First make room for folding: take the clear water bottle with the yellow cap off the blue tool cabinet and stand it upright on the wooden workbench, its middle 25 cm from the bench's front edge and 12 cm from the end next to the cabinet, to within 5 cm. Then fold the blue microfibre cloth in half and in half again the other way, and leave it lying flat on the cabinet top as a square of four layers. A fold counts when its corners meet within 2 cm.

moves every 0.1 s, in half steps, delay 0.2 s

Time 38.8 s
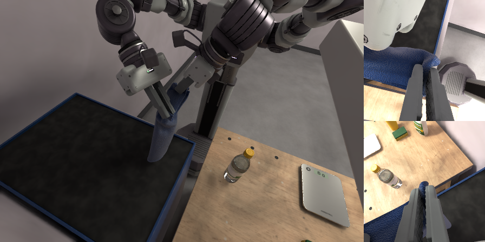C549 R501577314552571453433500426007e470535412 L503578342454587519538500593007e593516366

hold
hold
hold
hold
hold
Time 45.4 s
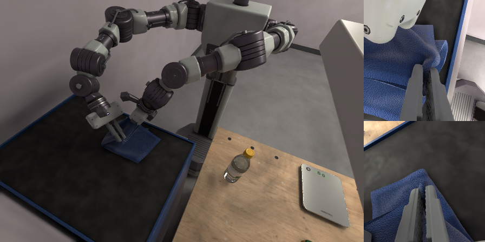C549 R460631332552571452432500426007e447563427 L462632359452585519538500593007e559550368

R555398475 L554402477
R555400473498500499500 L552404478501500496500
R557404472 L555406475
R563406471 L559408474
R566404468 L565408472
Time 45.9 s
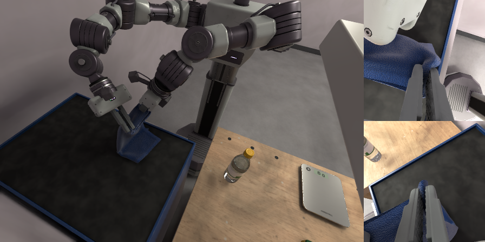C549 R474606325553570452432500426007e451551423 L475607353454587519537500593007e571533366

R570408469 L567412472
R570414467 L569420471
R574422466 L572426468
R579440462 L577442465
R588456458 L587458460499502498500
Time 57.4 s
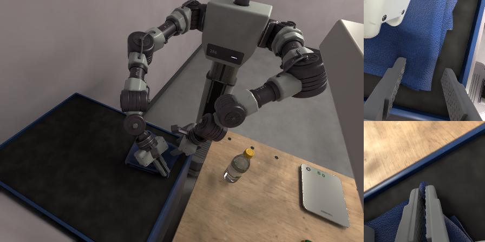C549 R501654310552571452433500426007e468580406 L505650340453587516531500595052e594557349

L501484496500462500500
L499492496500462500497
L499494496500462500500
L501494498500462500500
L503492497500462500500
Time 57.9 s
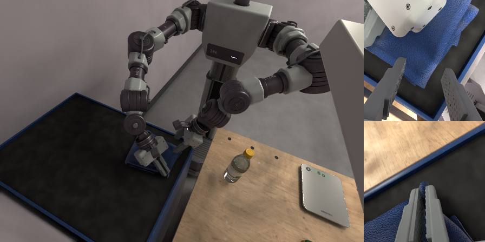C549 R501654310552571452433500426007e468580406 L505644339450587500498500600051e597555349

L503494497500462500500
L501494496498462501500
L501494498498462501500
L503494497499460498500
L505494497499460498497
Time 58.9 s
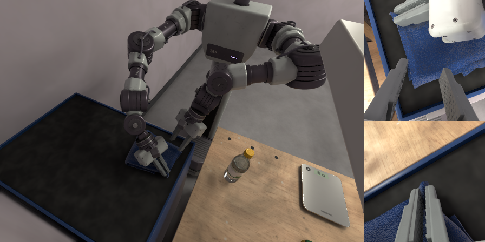C549 R501654310552571452433500426007e468580406 L505642336461587470438500579046e589554351

L506494498498464499500
L504496501498476499500
L502496501500490500500
hold
hold
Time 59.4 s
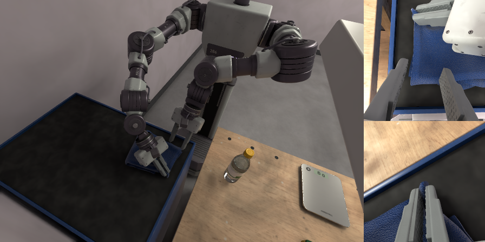C549 R501654310552571452433500426007e468580406 L506641336472587459418501557046e580553355

hold
hold
L501498504
R499498504 L499500504
L499500504
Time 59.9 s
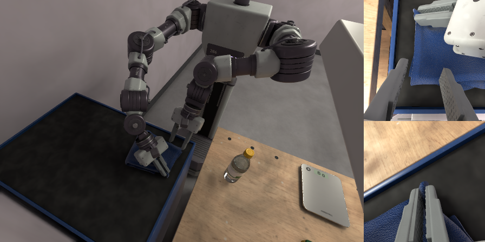C549 R501654310552571452432500426007e468580406 L506641335472587459417500556046e580553355

hold
hold
L503498503
hold
L502512499501500502500
L499540490502500508500
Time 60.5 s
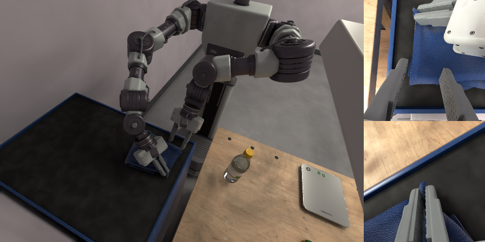C549 R500654310552571452432500426007e468580406 L506641336472587459417500556046e579553355

L500560485503500510500
L503560489
L503546495
L501528502
L501514504
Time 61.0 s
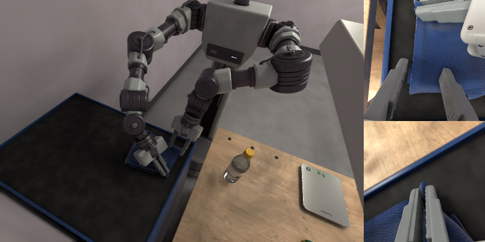C549 R500654310552571452432500426007e468580406 L506651333469586460417496556046e582561353

hold
L501506504500500500491
L497506505
L495506505501500498483
L495506505
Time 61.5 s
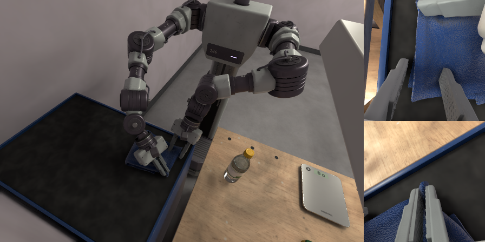C549 R500654310552571452432500426007e468580406 L505655333467586460417495556042e581564353

L495506505499500498490
L493506506500500500490
L493506506499500498490
L496504507499500498491
L494506508499500498493
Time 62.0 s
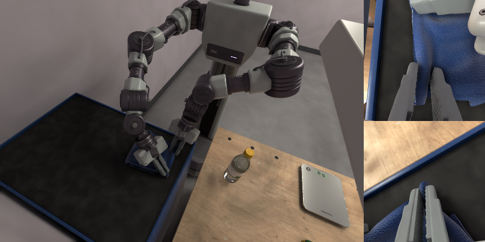C549 R500654310552571452433500426007e468580406 L503655334468586460417495556018e579565353

L494506508500500500495
L494506508502502499495
L498504507502502499495e493498504
L500502506
L500500506
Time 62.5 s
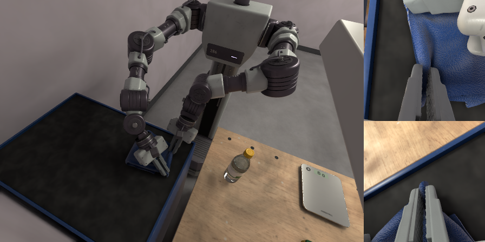C549 R501654311552571453433500426007e468580406 L501656335468586460418496556008e577565354

R501492502 L500492506
R502482501 L500480506
R502466501 L502466506
R505452503 L502454506
R503454503 L503454505
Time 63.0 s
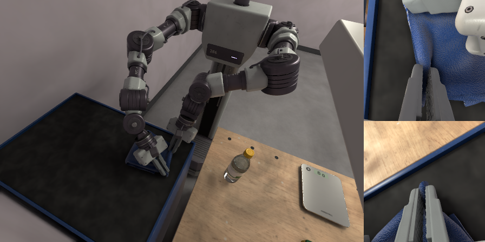C549 R500652310552571453432500426007e467578407 L501653335468586460418496556008e577562355

R503474503 L502470506
R502492501
hold
hold
hold
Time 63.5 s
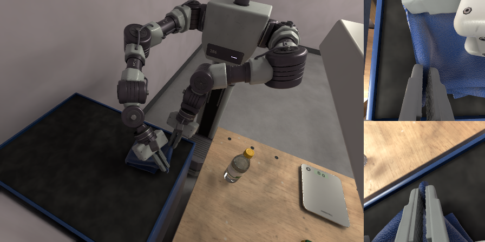C549 R500645311552571453433500426007e465574408 L501647335468586460418496556008e578558355

R501454504 L502454506499500498500
R497410505 L499410504499500496500
R495380505498500499500 L497382505499500496500
R498386509 L502386506499500496500
R503386503 L504386501497500497500
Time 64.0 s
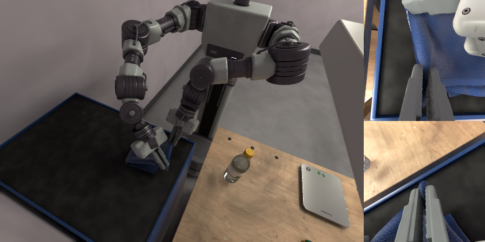C549 R500637310552571452432500426007e464569409 L501639335469586460418497556008e578552356

R508388500499500498500 L510388497497500497500
R515390496 L515390494e513430524
R519388495498500499500 L521390492e519430524
R525386493 L525390491e522424529
R529390492 L529392492e525426533
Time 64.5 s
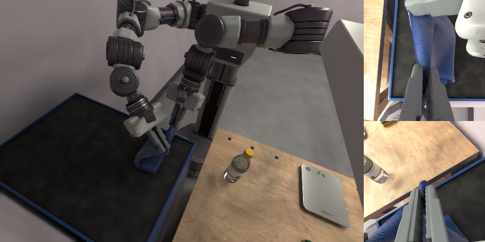C549 R500607311553569452432501426007e464550411 L502608334471586458418500557008e581530362

R536400488 L534398489e530430533
R545412484499500498500 L541412485e534446526
R559434474 L557434474
R574458468498500499500 L574458468
R591480461 L591478461
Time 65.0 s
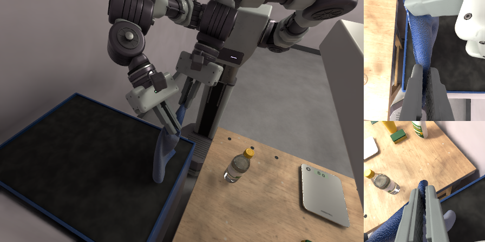C549 R507583308554569451433500426007e472538409 L508584332471586458417500556008e589515368

R598492457 L599492459
R597504461 L595504462
R585514469498502499500 L584514467
R555534481 L554532479
R523550494 L525550491e520526482
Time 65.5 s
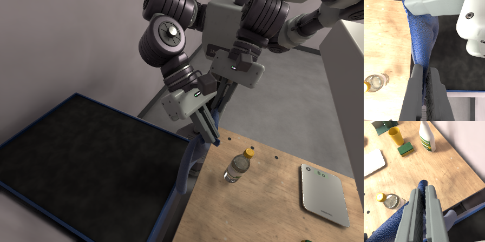C549 R531578296554568451433500426007e496538398 L532580320471586459418500557008e613515364

R502564501 L504564501
R497564503 L499562502499500498500
R499542504 L501542504
R503514503
hold
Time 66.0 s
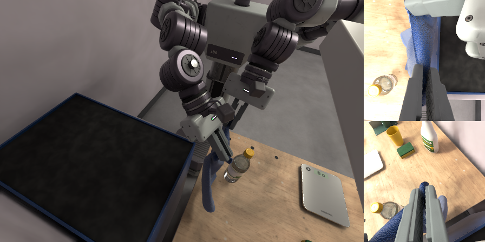C549 R536592294555567450432500426007e494546396 L538593318472587459417500557008e616522359

L502496508
hold
hold
hold
hold
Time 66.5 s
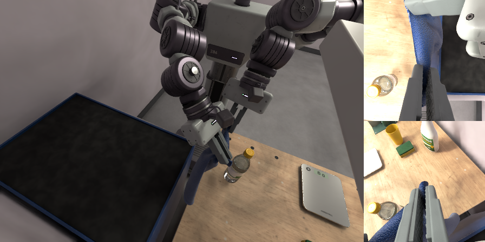C549 R537593294555567450432500426007e494546396 L538594318472586458417500556008e617522359

R500500506
hold
hold
hold
hold
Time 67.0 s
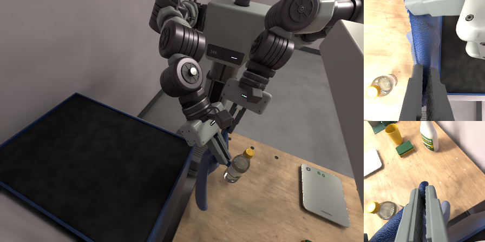C549 R537593294555567450432500426007e494546396 L538594318472587459417500556008e617522359

hold
hold
hold
hold
hold
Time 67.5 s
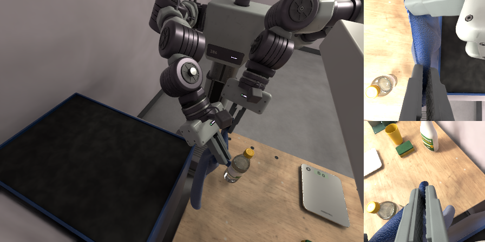C549 R537593294555567450432500426007e494546396 L538594318472587459417500556008e617522359

hold
hold
hold
hold
hold
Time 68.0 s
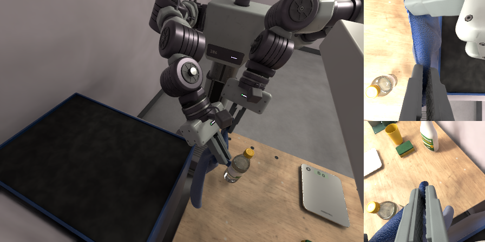C549 R537593294555567450432500426007e494546396 L538594318472587459417500556008e617522359

hold
hold
hold
hold
hold
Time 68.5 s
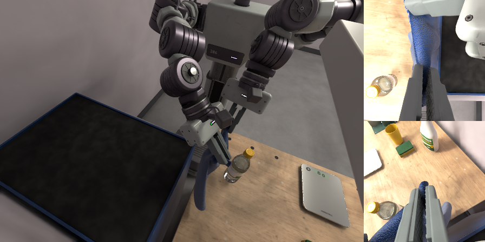C549 R537593294555567450432500426007e494546396 L538594318472587459417500556008e617522359

hold
hold
hold
hold
hold
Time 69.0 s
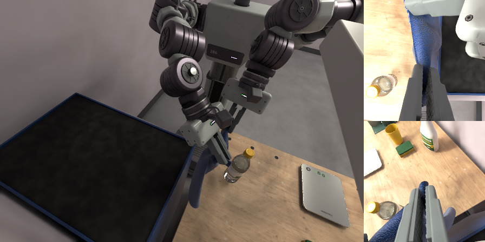C549 R537593294555567450432500426007e494546396 L538594318472587459417500556008e617522359

hold
hold
hold
hold
hold
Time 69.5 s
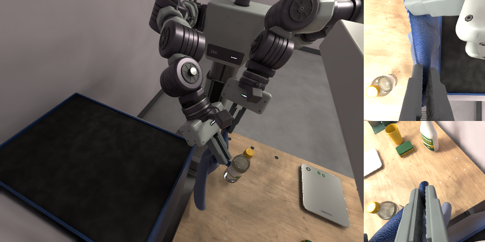C549 R537593294555567450432500426007e494546396 L538594318472587459417500556008e617522359

hold
hold
hold
hold
hold
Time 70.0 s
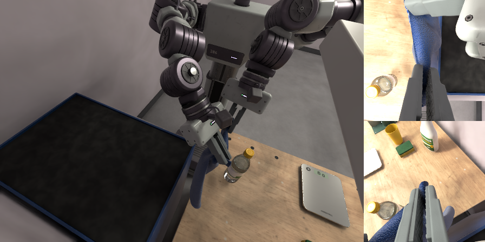C549 R537593294555567450432500426007e494546396 L538594318472587459417500556008e617522359

hold
hold
hold
hold
hold
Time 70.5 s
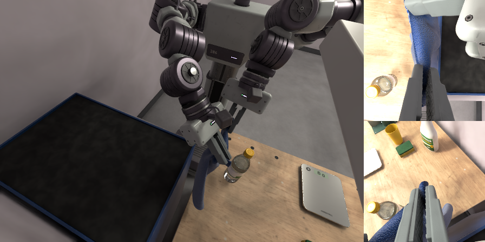C549 R537593294555567450432500426007e494546396 L538594318472587459417500556008e617522359

hold
R470500518 L472496518
R440504533 L442494532
R420504542 L420494542
R417506545 L416496543
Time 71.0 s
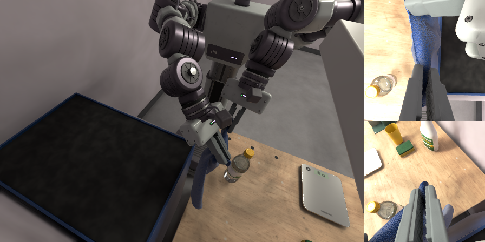C549 R536593294554567450432500426007e492546397 L537594318471586459417500556008e615522359

R418506543 L418496543500502500500
R422506542 L422498542500504500500
R422504540 L422500542499506502500e422500519
R420504540e452512529 L420502542499506502500
R418504541 L416500541499508502500
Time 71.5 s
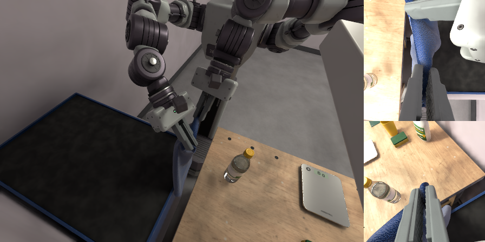C549 R513595305555567450432500426007e470546408 L515594329472587459418501558008e593520364

R416506541 L414502544498508501500
R414504542 L414502544498508501500
R420506540 L418504543499508502500
R425514537 L424512539499508502500
R433526535 L431524535499510502500
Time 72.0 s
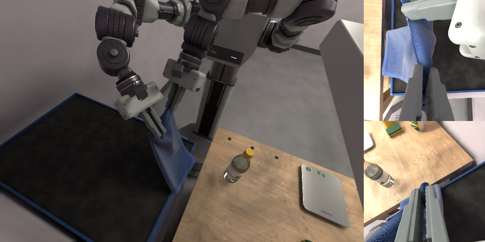C549 R492596315555567450432500426007e458547418 L493595339469586460422501562008e574522371

R442542530 L442540530499512502500
R449554524 L447552527499514502500
R454564523 L453562525499514502500
R456566522 L453566525499514502500
R457566524501500502500 L455566527499512502500
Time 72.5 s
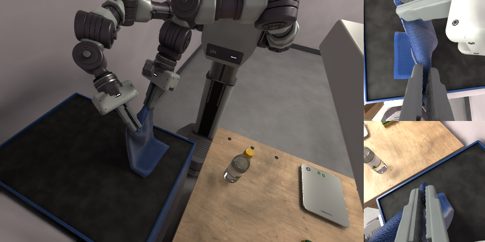C549 R476605322555567450432500426007e451553423 L477605346464586462428500569008e561531375

R457562524 L455564527499510502500
R457560524501500502500 L457562526497508503500
R460560521 L461560523497506503500
R477556514501500502500 L475556515499502502500
R499546502 L497548505502494501500
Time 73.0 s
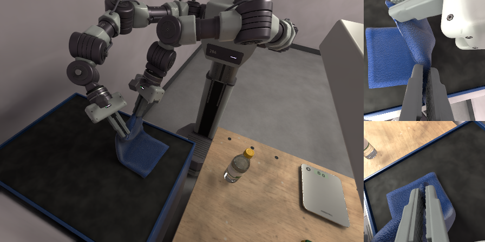C549 R465620327554568451433500426007e448559426 L466620351461585464433501575008e553541377

R528534488503500503500 L530538490504484499500e495522497
R553528480 L556532479503476497500
R564528477503500503500 L566532474503474497500
R556530479501502504500 L560534478503476497500
R534520489501502504500 L538522488503484497500
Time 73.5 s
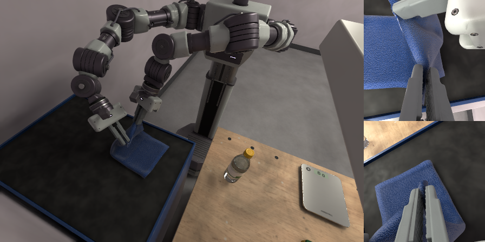C549 R468632326554570452433501426007e451566422 L469633350465585461425500567008e551549376

L515508496
R501498504
hold
hold
hold
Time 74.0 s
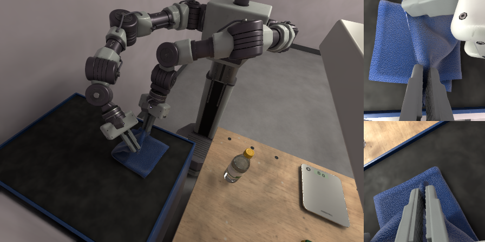C549 R473636324552571452432500426007e452567420 L474637347470587460420500559007e552550375

hold
R506498498 L506498500
L508498500
R506498500
hold
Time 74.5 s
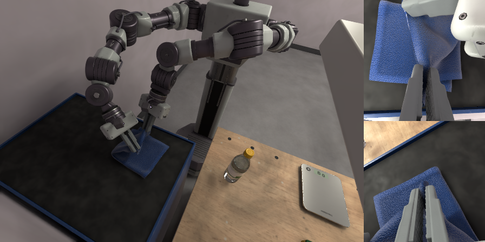C549 R473636323552571452432500426007e452567420 L475637347470587460420500559007e552550374

hold
hold
R475492515500502500500 L473492516497514503500
R446488529500504500500 L442488530493530506500
R426486539500506500500 L426486539492536508500e479522516
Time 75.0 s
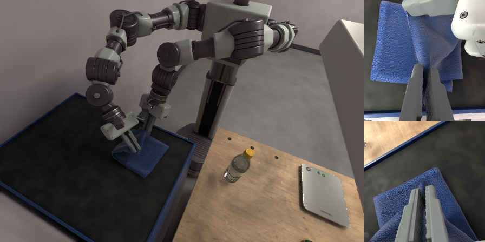C549 R474636323552571452432500426007e452567420 L475637347470587460420500559007e553550374

R426488541500504500500 L426486541492538508500e483522513
R431490535500506500500 L431488535491536513500e489520507
R436490532500508500500 L432486533490536517500e496522501
R440492531500508500500 L435486534489536522500e500534492
R436490532500508500500 L435484534489536522500
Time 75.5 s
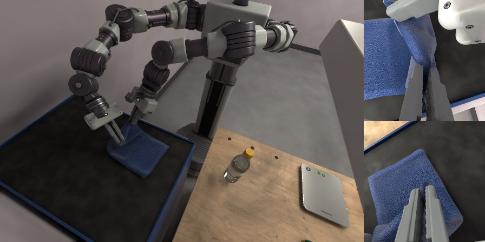C549 R456634331550571450429500429007e447565427 L458635355454582465440500580007e548553378

R438486531501506502500 L437482536491534519500
R438484533501506502500 L439480535491532519500
R446480529500506500500 L445476534493526519500
R450478528500506500500 L451472532495522518500e493532504
R453474525498504501500 L454470529496520518500
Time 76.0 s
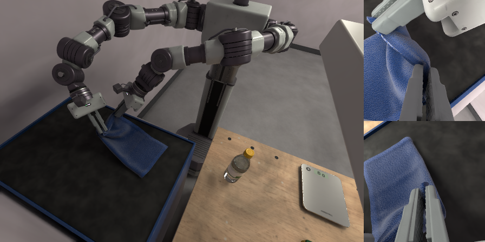C549 R438631340547571448425501434007e443563433 L439631363432569476468501595007e547559378

R459474524498504501500 L459472525498520515500
R475482515 L474480519
R493490506501502502500 L492488510499506504500
hold
hold
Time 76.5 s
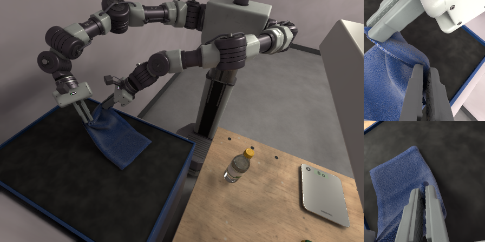C549 R427626345546570446423500436007e442561434 L429626368422561484481500598007e546563379

hold
hold
L503498505
R506512500 L505510505
R506532500 L509532504
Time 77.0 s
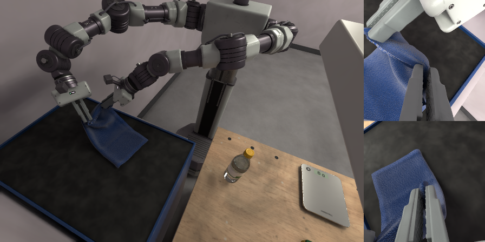C549 R427626345545571446423500436007e442561434 L429625368422560485481500598007e546563379

R514540496 L518540499501498498500
R526532489500502500500 L530532490502490493500
R542514480 L547516481505482486500
R555502475498504501500 L560504476505476482500
R561500471498504501500 L568502469507472479500
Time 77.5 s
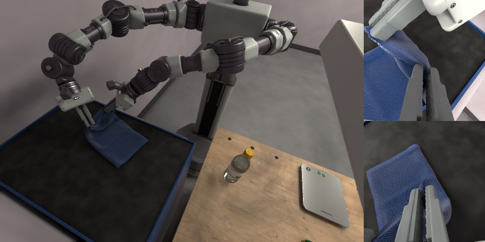C549 R430633343545571446423501436007e442565433 L432632367424563482477500597007e547565378

R560508469500504500500 L570510467509470479500
R558518468500504500500 L568522467511470478500
R554526469 L563532466511470480500
R550532472 L558534470510470483500
R547534475 L555536475508470483500
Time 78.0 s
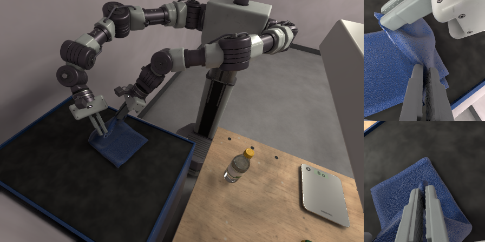C549 R444635336544571445421501438007e443567432 L447636359442576471455499589007e548562376

R537526484 L545528484507476488500
R519512493 L525514493
L510502499499496498500
L504498501
hold
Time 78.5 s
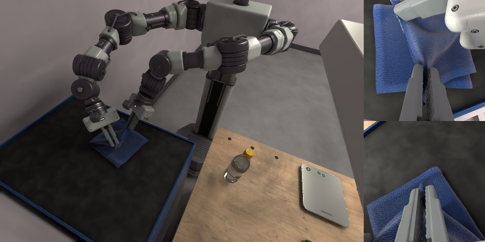C549 R451642331544571445421501438007e445571430 L456643354455583466439499579007e547564377

hold
hold
hold
R503496503 L503496503
hold
hold
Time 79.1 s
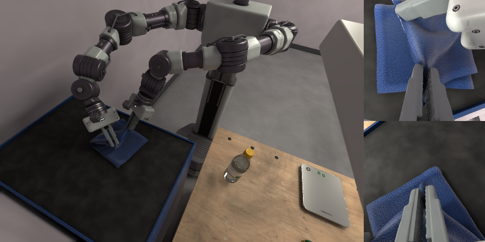C549 R451642331544571445421500438007e445571430 L456643354456583466439500579007e547564378

hold
L504498501
R506502498 L508502498502498499500
R519518485500502500500 L521516486501494498500
R533534470500504500500 L534532472503488497500
R538540465 L537540469503488497500
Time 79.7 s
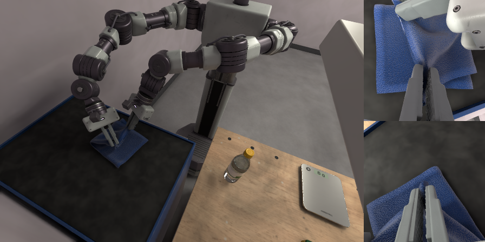C549 R451642330544571444421500439007e446572428 L456643353456583466438500579007e547565377

R531536471501504502500 L532536473503490497500
R521528484 L519528487501494498500
R512520497498502501500 L512518497
R503510503 L505508505
hold
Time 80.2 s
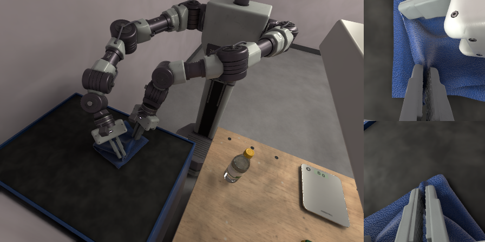C549 R458652323542571444420501440007e450578423 L463652347461585465432500574007e548570376

hold
hold
hold
R500498500500500500503 L508496500500500500510
R498496499500500500513 L514494498500500500519
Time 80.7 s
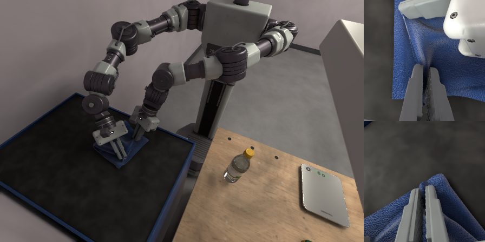C549 R458653324542571443420500440007e450578423 L463653347461585464432500574007e548570376

R497496497 L517494495
R499496498501500502516 L517494495500500500524
R499496498 L517494495
R498496499500500500516 L517492495500500500521
R498496499 L515494496
